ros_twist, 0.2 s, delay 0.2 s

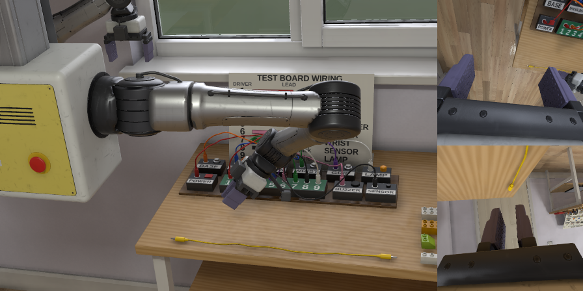R 281 -321 109, -23 64 -73, -94 -35 0, 19. L 506 -7 399, 0 0 -100, 0 -100 0, 94. Base. Camera -1072 -758 974, 85 28 -45, 27 -96 -9

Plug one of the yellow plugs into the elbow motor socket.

right_twist: {linear: {x: -0.065, y: 0.097, z: -0.102}, angular: {x: 0.49, y: 0.10, z: -0.53}}
right_gripper: {position: 0.019}
left_twist: {linear: {x: 0.000, y: 0.000, z: 0.000}, angular: {x: 0.00, y: 0.00, z: 0.00}}
left_gripper: {position: 0.094}
cmd_vel: {linear: {x: 0.000, y: 0.000}, angular: {z: 0.00}}
